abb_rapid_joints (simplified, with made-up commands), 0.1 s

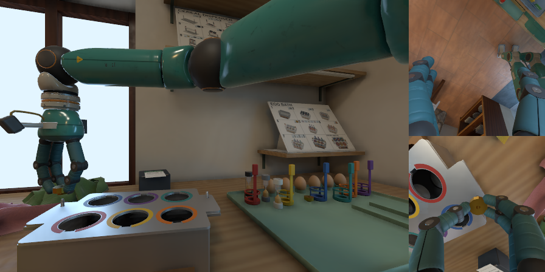R joints 108 42 -77 65 -85 91 -158, 603 -112 133, 0 -1 -100, 91 41 0, 18, tips 0 -18 144, 12 17 146, -12 18 146. L joints 124 136 -86 127 -69 105 -71, 246 470 242, 0 0 -100, 0 -100 0, 126, tips 0 75 145, 12 -74 147, -12 -74 147. Torso joints 439. Base. Head -46 0. Camera 167 -65 230, 70 -72 0, -72 -70 0
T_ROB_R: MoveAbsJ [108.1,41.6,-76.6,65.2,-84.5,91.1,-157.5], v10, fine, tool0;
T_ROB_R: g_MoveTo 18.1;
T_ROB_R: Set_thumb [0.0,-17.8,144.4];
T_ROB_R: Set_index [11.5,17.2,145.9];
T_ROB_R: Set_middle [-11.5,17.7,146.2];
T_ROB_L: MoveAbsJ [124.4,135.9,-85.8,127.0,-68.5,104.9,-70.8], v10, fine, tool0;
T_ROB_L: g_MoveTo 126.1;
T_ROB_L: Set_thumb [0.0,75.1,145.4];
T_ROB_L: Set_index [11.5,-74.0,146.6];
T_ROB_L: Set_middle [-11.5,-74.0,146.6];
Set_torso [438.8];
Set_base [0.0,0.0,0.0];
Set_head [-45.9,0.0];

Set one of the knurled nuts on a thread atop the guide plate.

T_ROB_R: MoveAbsJ [107.7,41.5,-76.7,65.4,-84.8,90.6,-157.4], v50, fine, tool0;
T_ROB_R: g_MoveTo 3.6;
T_ROB_R: Set_thumb [0.0,2.3,135.2];
T_ROB_R: Set_index [11.5,0.2,138.9];
T_ROB_R: Set_middle [-11.5,-0.3,139.2];
Set_base [-0.3,0.0,0.0];
